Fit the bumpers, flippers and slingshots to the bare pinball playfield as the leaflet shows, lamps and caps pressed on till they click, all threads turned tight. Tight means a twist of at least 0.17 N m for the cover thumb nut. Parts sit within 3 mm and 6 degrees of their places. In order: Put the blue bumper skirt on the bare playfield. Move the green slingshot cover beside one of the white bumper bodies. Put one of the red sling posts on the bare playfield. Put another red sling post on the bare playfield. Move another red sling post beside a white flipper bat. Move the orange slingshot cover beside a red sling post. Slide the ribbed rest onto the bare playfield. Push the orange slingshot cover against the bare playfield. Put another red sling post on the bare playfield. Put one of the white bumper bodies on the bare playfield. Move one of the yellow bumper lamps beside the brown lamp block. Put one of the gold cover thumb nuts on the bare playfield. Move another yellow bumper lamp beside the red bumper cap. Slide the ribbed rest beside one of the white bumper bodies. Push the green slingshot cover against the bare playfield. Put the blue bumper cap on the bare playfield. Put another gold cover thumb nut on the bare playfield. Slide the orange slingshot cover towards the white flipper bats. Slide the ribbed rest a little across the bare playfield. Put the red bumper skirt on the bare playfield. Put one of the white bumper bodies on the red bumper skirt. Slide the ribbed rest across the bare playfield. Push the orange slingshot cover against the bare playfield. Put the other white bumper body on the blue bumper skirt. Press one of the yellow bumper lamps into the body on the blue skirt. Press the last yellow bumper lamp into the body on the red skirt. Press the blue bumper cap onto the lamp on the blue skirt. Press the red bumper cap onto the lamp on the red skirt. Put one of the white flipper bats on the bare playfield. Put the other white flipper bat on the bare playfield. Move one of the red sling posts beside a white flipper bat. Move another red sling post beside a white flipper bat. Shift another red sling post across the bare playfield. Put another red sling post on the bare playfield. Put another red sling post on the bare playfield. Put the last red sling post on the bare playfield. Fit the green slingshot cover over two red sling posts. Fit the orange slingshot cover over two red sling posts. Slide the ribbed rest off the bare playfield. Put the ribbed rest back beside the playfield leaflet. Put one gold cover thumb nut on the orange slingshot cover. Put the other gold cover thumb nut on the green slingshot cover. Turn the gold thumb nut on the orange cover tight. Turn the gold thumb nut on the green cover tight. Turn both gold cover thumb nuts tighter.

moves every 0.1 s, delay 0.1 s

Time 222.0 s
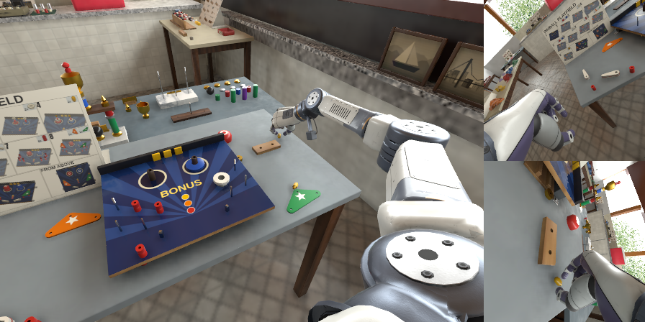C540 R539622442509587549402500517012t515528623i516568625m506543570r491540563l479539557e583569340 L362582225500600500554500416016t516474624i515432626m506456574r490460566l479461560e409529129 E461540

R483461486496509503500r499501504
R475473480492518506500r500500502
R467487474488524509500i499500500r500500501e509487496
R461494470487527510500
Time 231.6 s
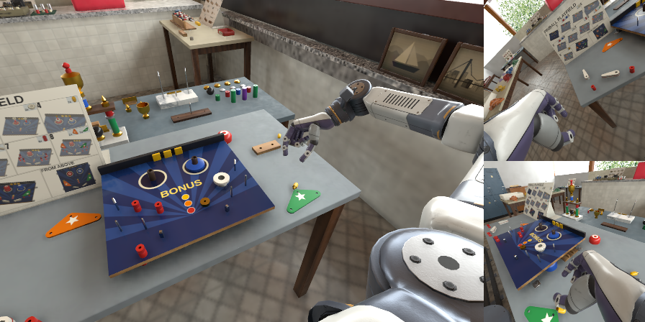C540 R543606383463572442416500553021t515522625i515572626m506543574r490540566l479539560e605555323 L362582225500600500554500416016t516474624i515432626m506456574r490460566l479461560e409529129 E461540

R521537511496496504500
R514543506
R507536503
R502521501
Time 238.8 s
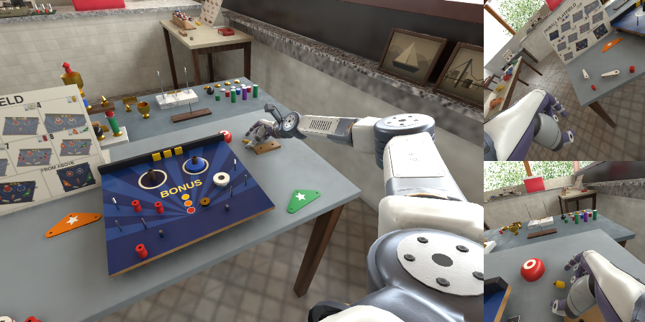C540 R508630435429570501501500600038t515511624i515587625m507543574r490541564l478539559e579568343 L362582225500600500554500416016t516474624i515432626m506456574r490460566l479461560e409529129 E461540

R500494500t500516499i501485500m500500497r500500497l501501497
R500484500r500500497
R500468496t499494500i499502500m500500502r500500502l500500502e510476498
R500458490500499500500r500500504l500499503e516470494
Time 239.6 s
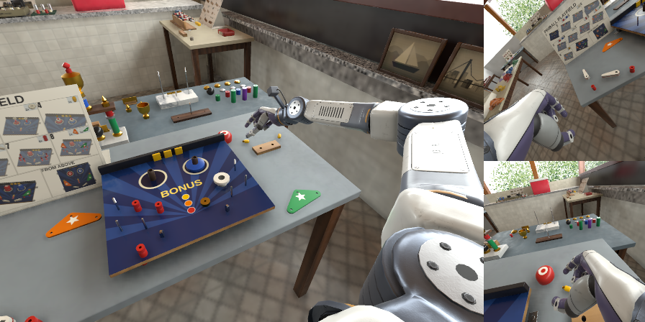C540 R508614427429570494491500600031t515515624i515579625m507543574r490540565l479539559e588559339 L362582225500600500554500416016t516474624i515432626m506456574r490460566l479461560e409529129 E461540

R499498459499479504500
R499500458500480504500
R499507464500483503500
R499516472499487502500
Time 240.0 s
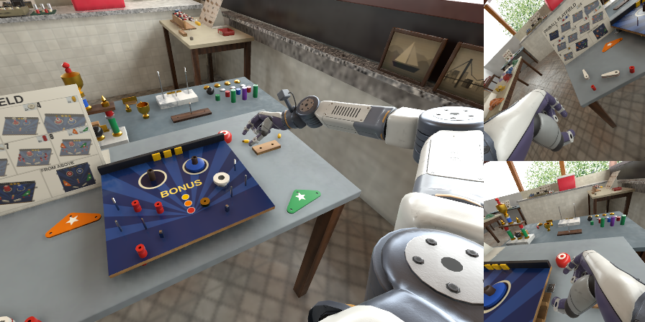C540 R507613411430567475465500594031t515515624i515579625m507543574r490540565l479539560e593561334 L362582225500600500554500416016t516474624i515432626m506456574r490460566l479461560e409529129 E461540

R500521485499492501500
R500520494
R500513499
R500506500
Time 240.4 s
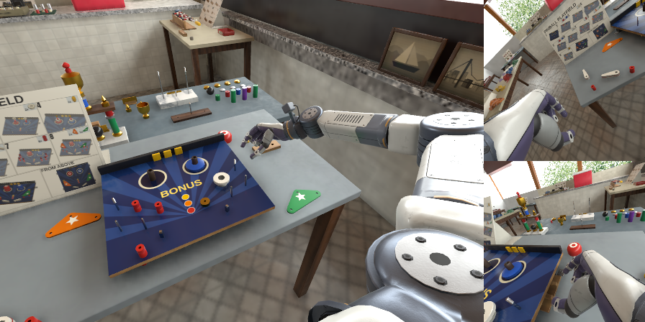C540 R507621405432566467457500590031t515515624i515579625m507543574r490540565l479539560e593563334 L362582225500600500554500416016t516474624i515432626m506456574r490460566l479461560e409529129 E461540

hold
hold
R496504499501500498500
R491507497502500496500
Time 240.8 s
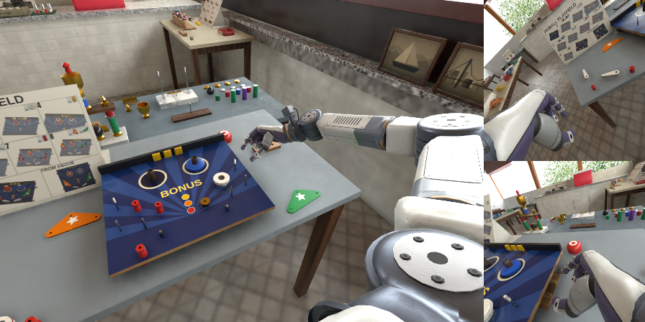C540 R506622405433567468457500590031t515515624i515579625m507543574r490540565l479539560e593563335 L362582225500600500554500416016t516474624i515432626m506456574r490460566l479461560e409529129 E461540

R484512494502499495500
R482514493503499495500
R483515493502499496500
R487513495
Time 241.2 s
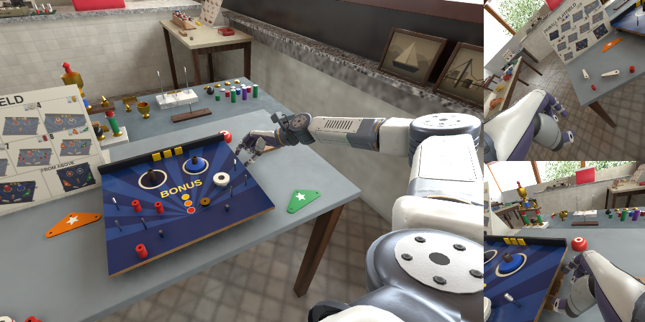C540 R500627402438572469456500590031t515515624i515579625m507543574r490540565l479539560e590564336 L362582225500600500554500416016t516474624i515432626m506456574r490460566l479461560e409529129 E461540

R490510495
R492506496
hold
R497504498
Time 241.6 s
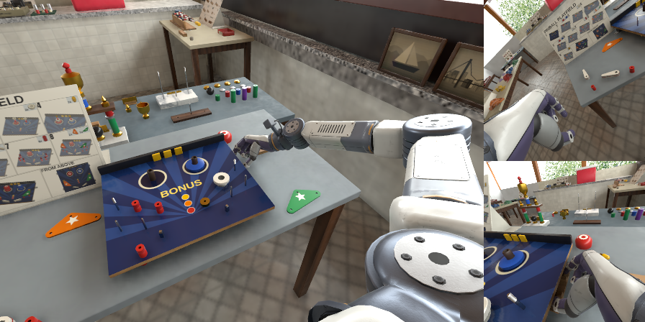C540 R498629402438572469456500590031t516515624i515579625m507543574r490540565l479539560e589565338 L362582225500600500554500416016t516474624i515432626m506456574r490460566l479461560e409529129 E461540

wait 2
Rt499500501
Rt499506500i500495500
hold
Rt499505500
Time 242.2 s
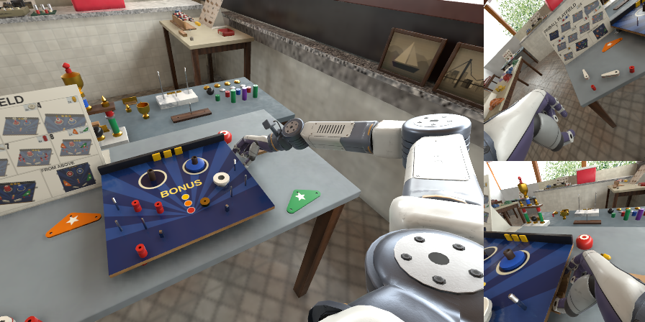C540 R498629402437572470456500590028t516517624i515578626m507543574r490540565l479539560e589565338 L362582225500600500554500416016t516474624i515432626m506456574r490460566l479461560e409529129 E461540

Rt499500500i500495500
Ri500495500
Ri500495500
Ri500494500
Ri500494500
Ri500493500
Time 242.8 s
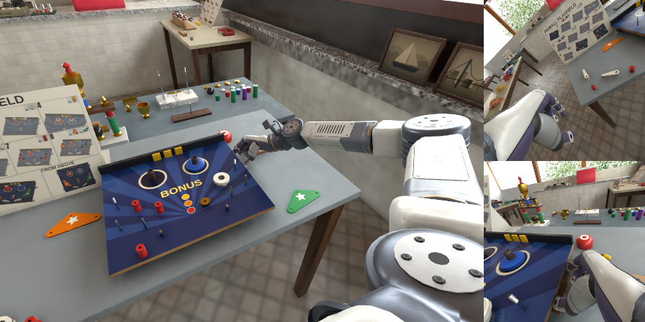C540 R497629402437572470456499590026t516517624i516573626m507543574r490540565l479539560e589565338 L362582225500600500554500416016t516474624i515432626m506456574r490460566l479461560e409529129 E461540

Ri500493499
Ri500492499
Ri500492499
Rt499505500i500495499
Rt499514498i501487497m500500497r500500498l500501498
Rt500523495i502479493r500500497l501500497
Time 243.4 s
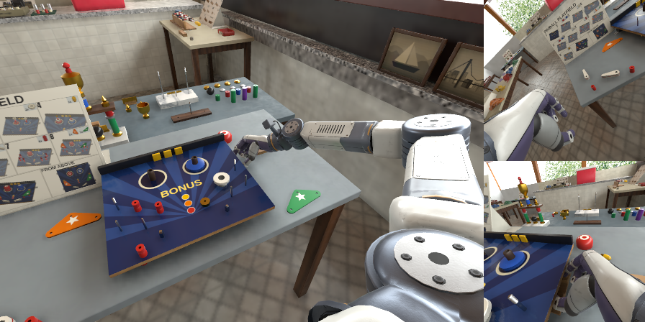C540 R497629402437572470456499590024t516517625i516569626m507543574r490540565l479539559e589565338 L362582225500600500554500416016t516474624i515432626m506456574r490460566l479461560e409529129 E461540

Rt500524494i503477492m500500497l501500497
Rt501524494i504475492m500500497r500500497l501500497
Ri504476492m500500497r500500497
Rm500500497l500500498
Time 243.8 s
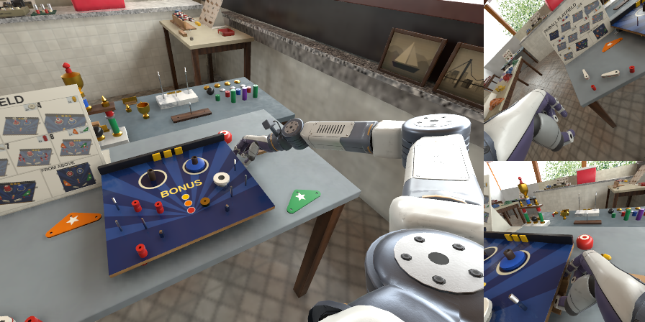C540 R498629402437572469456500590021t517519624i517568626m507543569r491540561l479539555e589565337 L362582225500600500554500416016t516474624i515432626m506456574r490460566l479461560e409529129 E461540

Ri502476492m500500497r499500497l500500498
hold
R501502499m500500497r500501497l500501498
R506502501
R513502503
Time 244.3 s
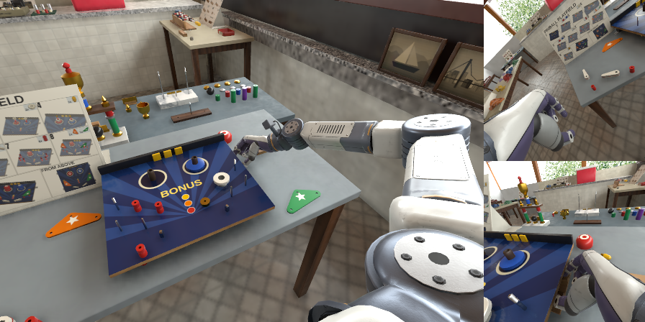C540 R498629401437572469456500590021t517519624i516568626m507544565r490541558l479540553e589565337 L362582225500600500554500416016t516474624i515432626m506456574r490460566l479461560e409529129 E461540

R520502505m500501498r499501499l500501499
R525502505500501500500
R531501505
R535501504m500501499r500502499l500501499
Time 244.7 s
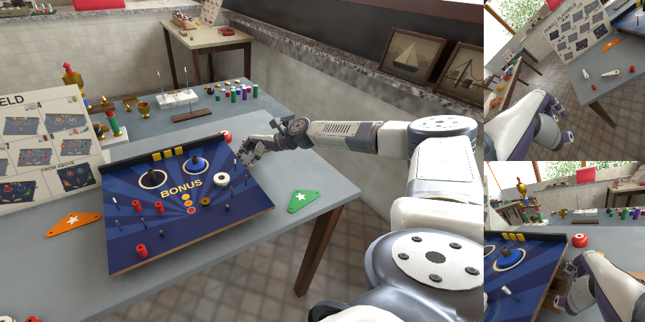C540 R506629403437572470456500590022t517519624i516568626m507545563r490542556l478541552e592564335 L362582225500600500554500416016t516474624i515432626m506456574r490460566l479461560e409529129 E461540

R538501503500500499500
R538501502
R540501505
R541501509
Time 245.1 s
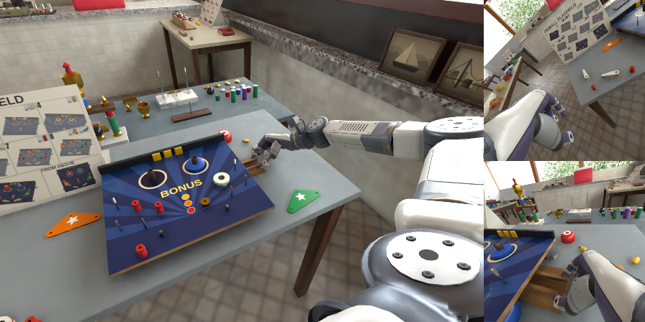C540 R519629404437572470456500590022t517519624i516568626m507545563r490543556l478542551e597563331 L362582225500600500554500416016t516474624i515432626m506456574r490460566l479461560e409529129 E461540

R542501514
R544501518
R545501519
R544501516
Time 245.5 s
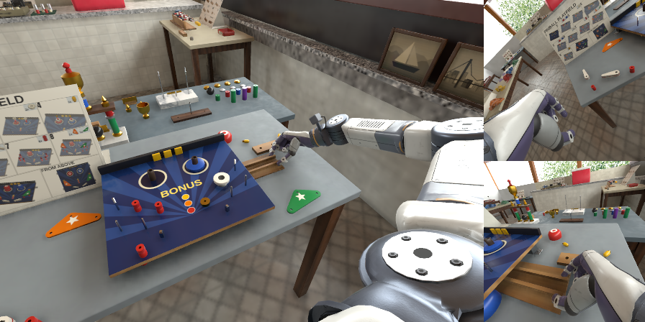C540 R535629409437572470456500590022t517519624i516568626m507545563r490543556l478542551e597563331 L362582225500600500554500416016t516474624i515432626m506456574r490460566l479461560e409529129 E461540

R540501508
R536501499
R526502493
R515502491
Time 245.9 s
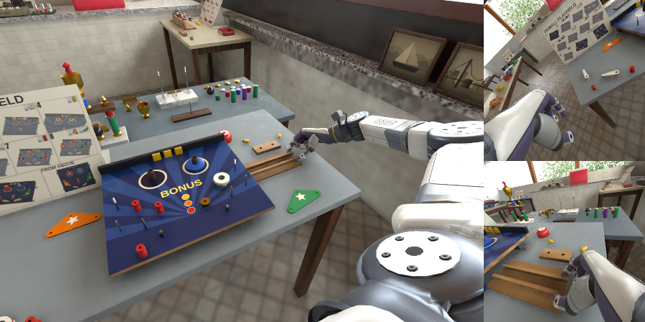C540 R550629411437572470456500590022t517519624i516568626m507545563r490543556l478542551e598565329 L362582225500600500554500416016t516474624i515432626m506456574r490460566l479461560e409529129 E461540

R507502490
R506502490
R506502490
R506502490
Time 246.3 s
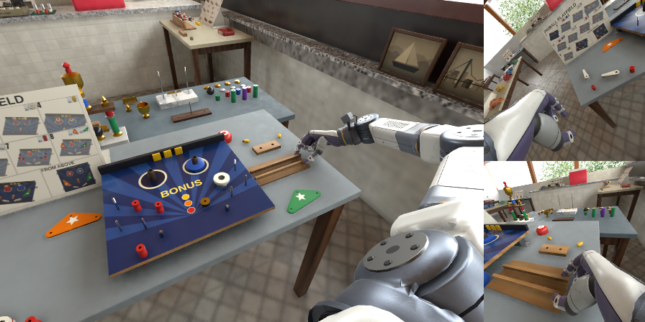C540 R554629407437572470457500590022t517519624i516568626m507545563r490543556l478542551e602564326 L362582225500600500554500416016t516474624i515432626m506456574r490460566l479461560e409529129 E461540

R505502490
R503502490
R501502490
R499502491
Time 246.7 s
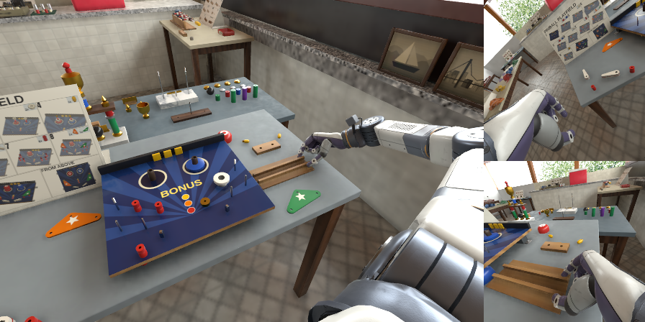C540 R556629404438572470456500590022t517519624i516568626m507545563r490543556l478542551e604562324 L362582225500600500554500416016t516474624i515432626m506456574r490460566l479461560e409529129 E461540

R498502490
R497503490
R498503489
R498502489
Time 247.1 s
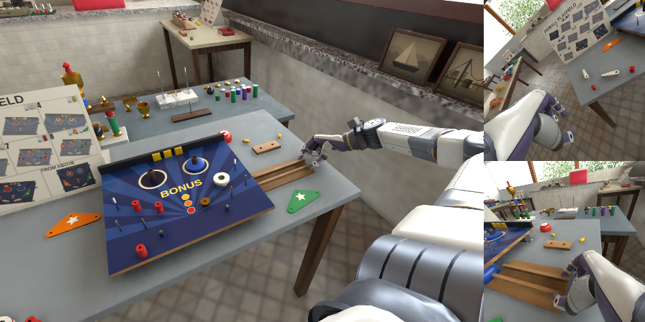C540 R555629401438572470456500590022t517519624i516568626m507545563r490543556l478542551e607564320 L362582225500600500554500416016t516474624i515432626m506456574r490460566l479461560e409529129 E461540

R490502487
R479502484e509516483
R472502482e508518483
R470502481500499500500e506519485
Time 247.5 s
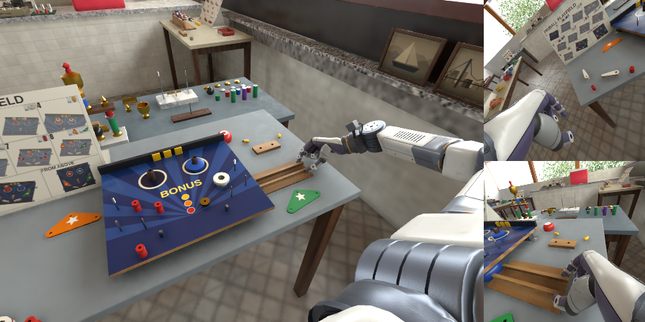C540 R550629396438572470456500590022t517519624i516568626m507545563r490543556l478542551e610570314 L362582225500600500554500416016t516474624i515432626m506456574r490460566l479461560e409529129 E461540

R471502481500498500500e504515489
R471502481e503513490
R471502482499498500500
R470502482
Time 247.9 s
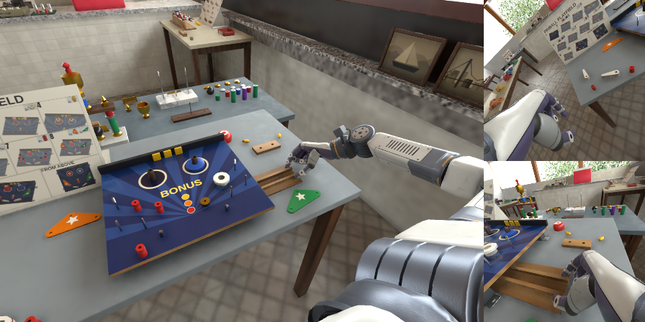C540 R540629389438572469455500589022t517519624i516568626m507545563r490543556l478542551e611574311 L362582225500600500554500416016t516474624i515432626m506456574r490460566l479461560e409529129 E461540

R471502483500498500500
R471502482
R471502483
R471502483499498500500
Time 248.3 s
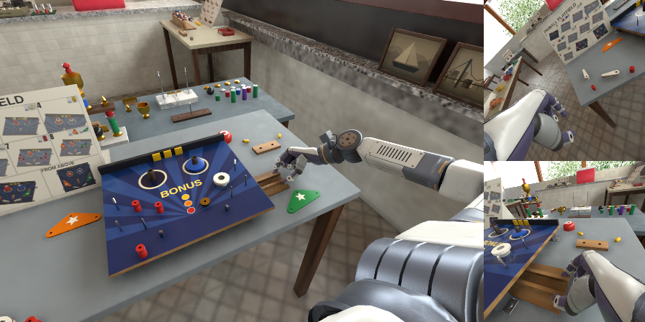C540 R528629383439572469454499589022t517519624i516568625m507545563r490543556l478542551e611573311 L362582225500600500554500416016t516474624i515432626m506456574r490460566l479461560e409529129 E461540

R472502484e497490509
R473502484e497488509
R476502485
R479502487499498500500
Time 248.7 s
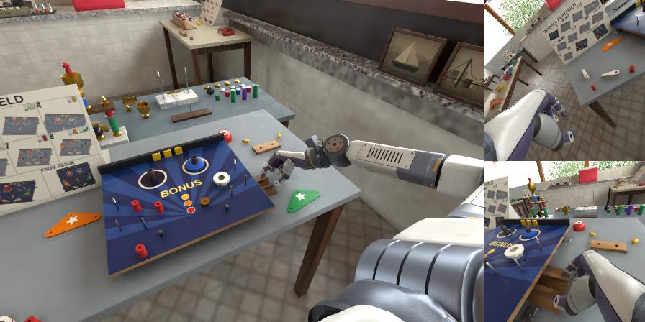C540 R518629378439572468453499588022t517519624i516568625m507545563r490543556l478542551e610569314 L362582225500600500554500416016t516474624i515432626m506456574r490460566l479461560e409529129 E461540

R487502492
hold
hold
hold
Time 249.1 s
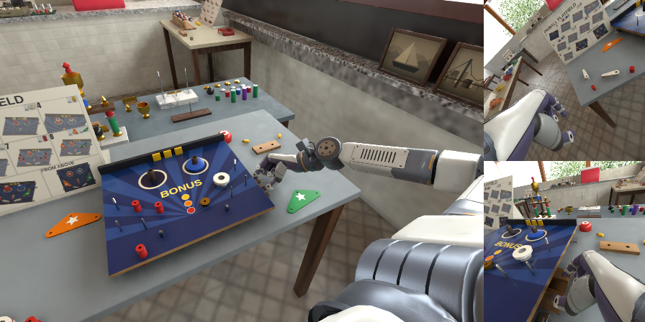C540 R515629377439572467452499588022t517519624i516568625m507545563r490543556l478542551e610568315 L362582225500600500554500416016t516474624i515432626m506456574r490460566l479461560e409529129 E461540

R498501496t499512498i501488497
R498500497t500499500i500499500
R498500497t500498500i500502500
R498499497t500496500i500504500
Rt500491500i501512500m500499503r500499502l500499501
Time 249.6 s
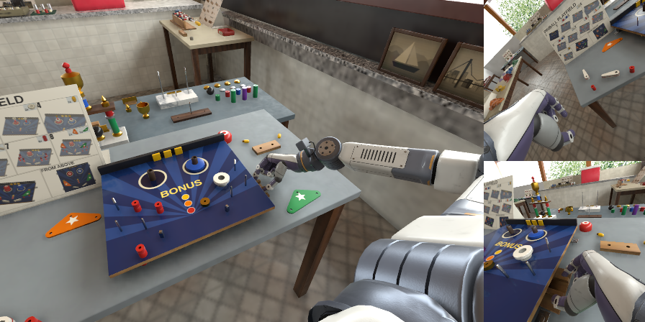C540 R515629376439572467452500588026t517517624i515571626m507545563r490543556l478542551e610568315 L362582225500600500554500416016t516474624i515432626m506456574r490460566l479461560e409529129 E461540

R498498498t499494500i500513500m500499506r500496504l501497503
R500494500t499497500i500509500r500499505l500499504
R502489502t498501500i499502500m500500506r500499503l501499503
R510484506t499501500m500500505r500501505l501499505
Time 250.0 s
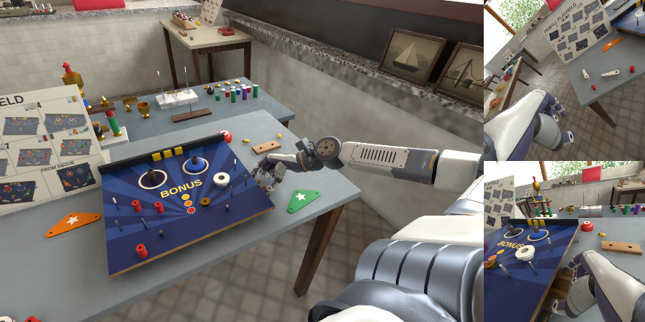C540 R515627376439572466452500587037t516511624i515583626m507544569r490541560l478540554e610568314 L362582225500600500554500416016t516474624i515432626m506456574r490460566l479461560e409529129 E461540

R517481509i500498500m500499505e505513488
R518483510l500500504
R513489507r500500502
R506495504l500500501
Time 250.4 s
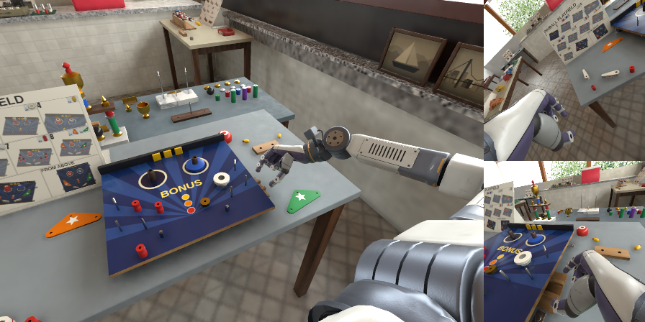C540 R520621379439572466452500588035t515512624i515581626m507543574r490541564l479539559e612572311 L362582225500600500554500416016t516474624i515432626m506456574r490460566l479461560e409529129 E461540

Rr500499501
Rr500499501
hold
hold
R500493500
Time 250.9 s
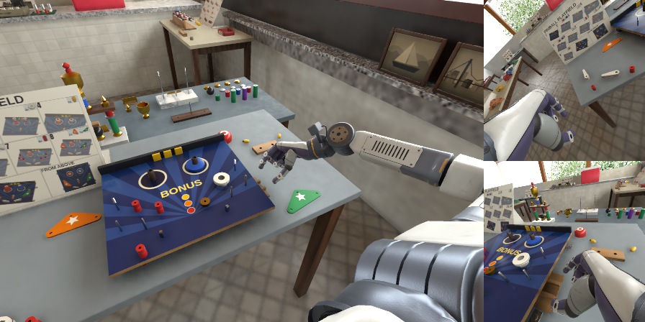C540 R522620380439572466451500587035t515512624i515581626m507543574r490540566l478539560e612572311 L362582225500600500554500416016t516474624i515432626m506456574r490460566l479461560e409529129 E461540

R500484500
R500471500e502504495
R500464500e501505496
R500466500
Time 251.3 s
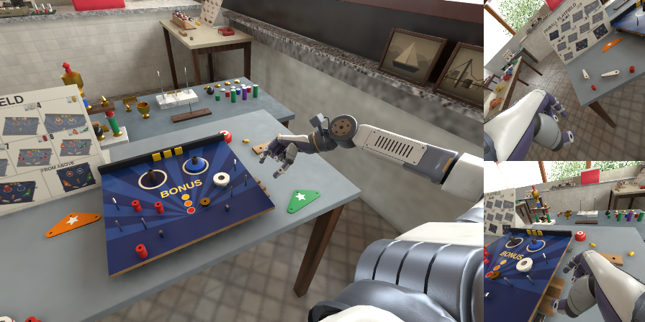C540 R522611380439572466452500588035t515512624i515581626m507543574r490540566l478539560e612573309 L362582225500600500554500416016t516474624i515432626m506456574r490460566l479461560e409529129 E461540

R500476500
R500488500
hold
hold
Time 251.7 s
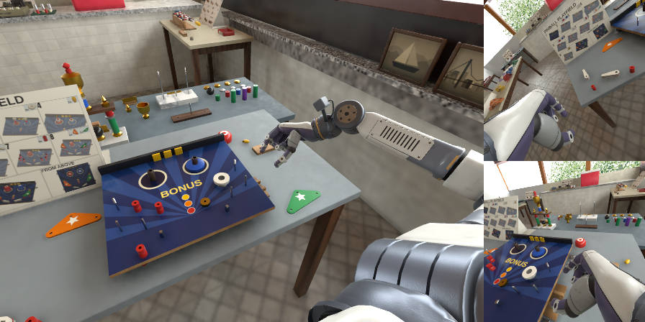C540 R522604380439572466452500587035t515512624i515581626m507543574r490540566l478539560e612573309 L362582225500600500554500416016t516474624i515432626m506456574r490460566l479461560e409529129 E461540

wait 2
B498491500
B495476500
B491461499
B489454499
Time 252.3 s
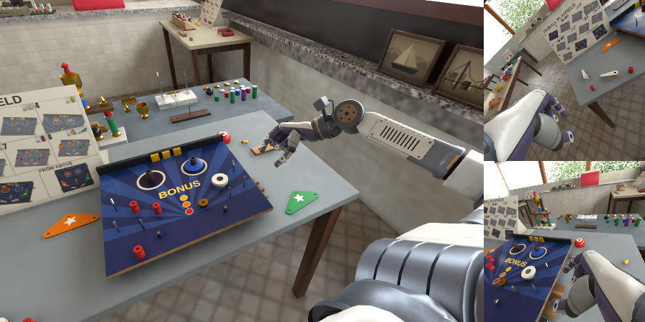C540 R522604380440572466452500587035t515512624i515581626m507543574r490540566l478539560e614573310 L363583225501600500554500416016t515474624i515432626m506456574r490460566l479461560e410529130 E461540

B490457500
B494470500
B498488500
hold
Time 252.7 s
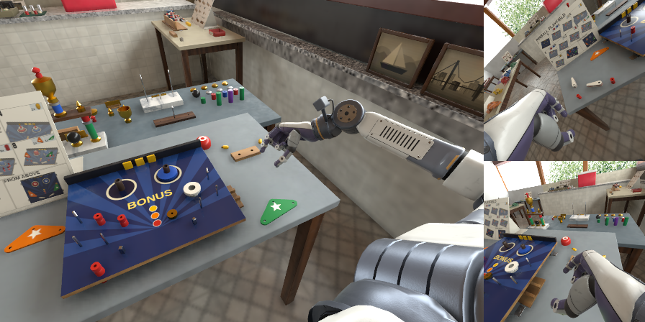C540 R521605379439572466451500587035t515512624i515581626m507543574r490540566l478539560e611573308 L362581225499600500554500416016t516474624i515432626m506456574r490460566l479461560e408529128 E460540

hold
hold
hold
hold
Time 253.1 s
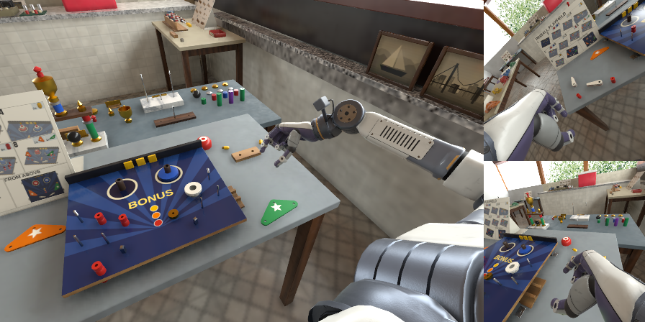C540 R522604380439572466451500587035t515512624i515581626m507543574r490540566l478539560e613573309 L362582225500600500554500416016t516474624i515432626m506456574r490460566l479461560e409529130 E461540

hold
hold
hold
hold
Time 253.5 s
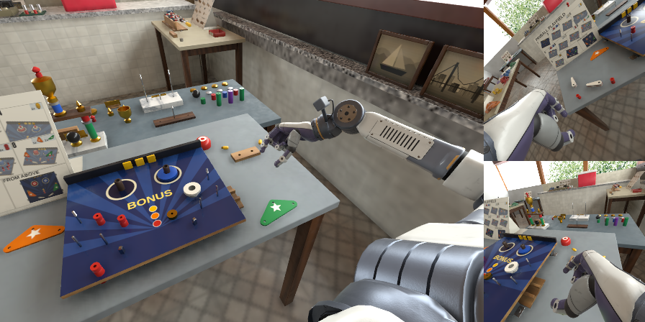C540 R522604380439572466451500587035t515512624i515581626m507543574r490540566l478539560e613573309 L362582225500600500554500416016t516474624i515432626m506456574r490460566l479461560e409529129 E461540

hold
E510501
E536505
E567510
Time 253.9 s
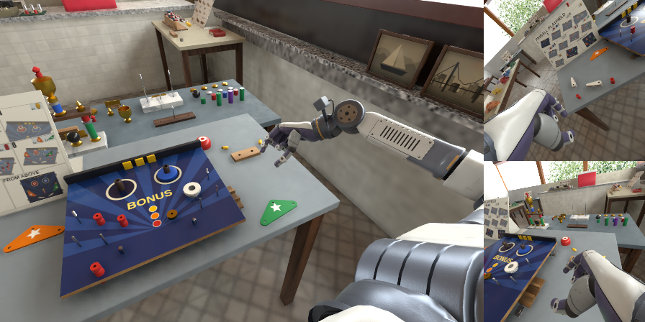C540 R524604379439572467453500588035t515512624i515581626m507543574r490540566l478539560e614573307 L362582227500600500552500415016t516474624i515432626m506456574r490460566l479461560e407529131 E461540

E591513
E594513
E574510
hold
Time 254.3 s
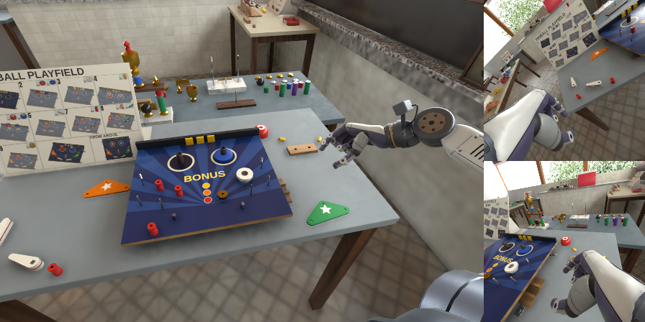C543 R578603360431572493489500599035t515512624i515581626m507543574r490540566l478539560e635572259 L372581279500600500516500401016t516474624i515432626m506456574r490460566l479461560e377528173 E483544

hold
hold
hold
hold
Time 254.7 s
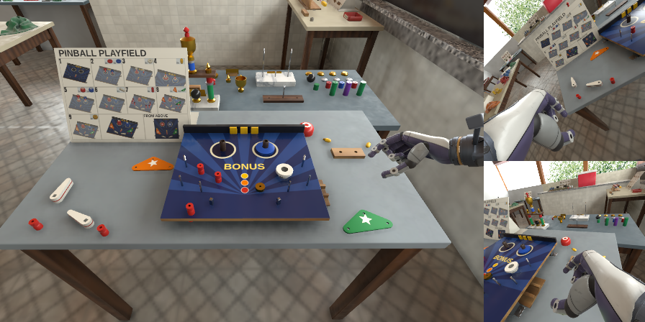C544 R587603354431572497496500600035t515512624i515581626m507543574r490540566l478539560e636572250 L375581288500600500510500400016t516474624i515432626m506456574r490460566l479461560e374528181 E487544

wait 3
R502501499501498499500
R504503497502496496500
R507505495503493493500
R510506492505490490500
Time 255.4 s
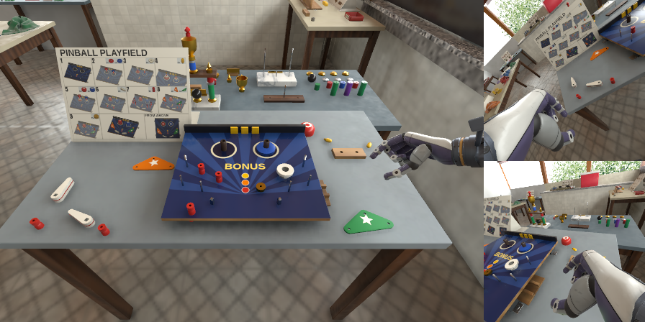C544 R588604353434575496491498600035t515512624i515581626m507543574r490540566l478539560e636572250 L375581288500600500510500400016t516474624i515432626m506456574r490460566l479461560e374528181 E487544

R513507490507486488500
R516509488508482487500
R518510486509479485500
R520511484510477485500
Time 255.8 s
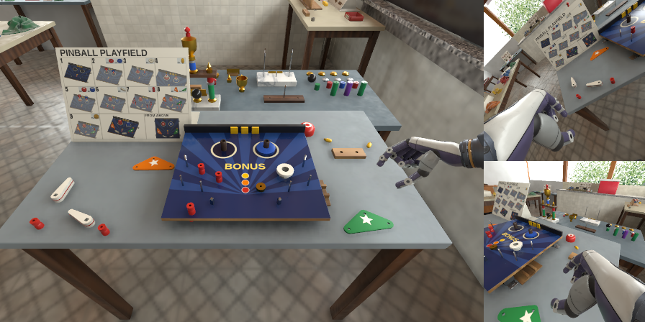C544 R595608348450586491468492594035t515512624i515581626m507543574r490540566l478539560e636574249 L375581288500600500510500400016t516474624i515432626m506456574r490460566l479461560e374528181 E487544

R522511483511475484500e497511499
R523511482512472485500e497511500
R523511481512470486500e497511500
R523511481512469487500e497509500
